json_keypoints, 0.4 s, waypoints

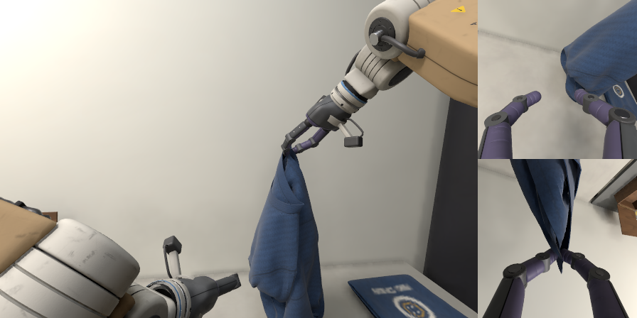R 572 -181 578, 62 41 -67, -42 89 15, 0, tips 0 -7 147, 0 9 148. L 444 2 331, 75 -34 -57, -7 -90 44, 45, tips 0 31 146, 0 -30 147. Base. Head -6 9. Camera 114 -10 632, 98 -10 -16, -10 -100 0
{"right": {"points": [498.2, -230.1, 658.9, 576.5, -189.9, 576.7, 568.0, -172.1, 579.8], "thumb": [0.0, -6.7, 146.9], "index": [0.0, 8.9, 147.9]}, "left": {"points": [355.0, 42.8, 399.8, 442.3, -26.7, 345.1, 446.6, 31.1, 316.6], "thumb": [0.0, 31.3, 146.4], "index": [0.0, -29.9, 146.6]}, "base": [0.0, 0.0, 0.000], "head": [-0.099, 0.152]}

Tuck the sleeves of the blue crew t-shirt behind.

{"right": {"points": [502.7, -228.6, 655.1, 574.7, -189.6, 566.8, 569.5, -171.3, 572.9], "thumb": [0.0, 26.6, 124.6], "index": [0.0, -37.2, 112.0]}, "left": {"points": [355.3, 32.7, 412.7, 440.4, -43.4, 363.5, 453.4, 14.9, 338.4], "thumb": [0.0, 31.5, 146.4], "index": [0.0, -30.2, 146.7]}}
